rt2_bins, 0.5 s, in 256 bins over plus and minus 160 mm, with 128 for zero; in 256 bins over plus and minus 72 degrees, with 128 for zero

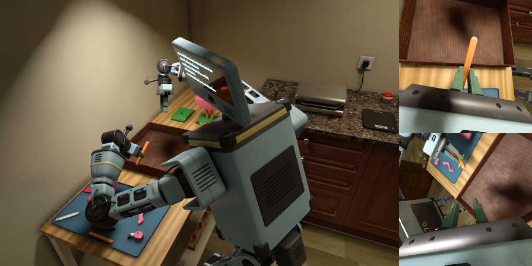R 535 14 339, -33 37 -87, 88 -21 -42, 32. L 500 198 180, 12 -58 -81, -97 -26 4, 11. Base. Camera -485 662 1010, 63 -54 -56, -67 -74 -3

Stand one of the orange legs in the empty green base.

0 141 125 114 101 165 63 181 136 53 166 110 119 124 254 128 128 128
